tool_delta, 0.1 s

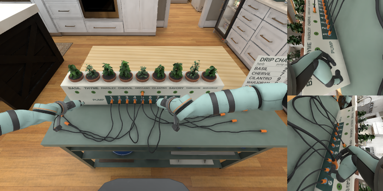R 107 508 363, 32 85 42, -83 4 55, 3, tips 15 28 90, 16 49 91, 5 38 52. L -368 560 401, -39 79 48, -79 -1 -61, 8, tips 15 -25 90, 15 -54 92, 6 -37 63. Base. Head 0 45. Camera 1411, 0 76 65, 100 0 0

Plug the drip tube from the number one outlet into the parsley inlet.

R507547481492501489497t502514493i502487491m500500500 L485544528493498490499t501500500i500500500m500500500 B500500500
